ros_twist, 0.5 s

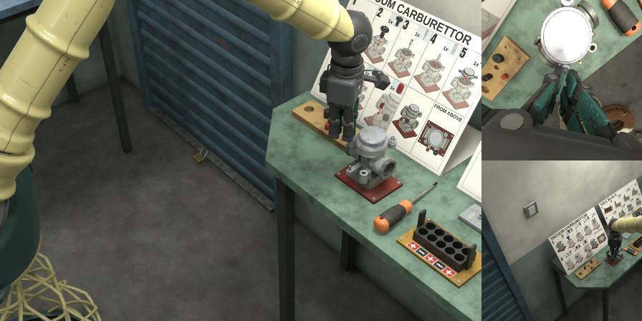R 814 -219 137, -1 1 -100, -74 -67 0, 8. Camera 175 -1190 1051, 29 70 -65, 90 -42 -5

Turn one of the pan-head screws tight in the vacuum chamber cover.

twist: {linear: {x: 0.007, y: 0.005, z: 0.000}, angular: {x: -0.01, y: -0.01, z: -0.47}}
gripper: {position: 0.023}
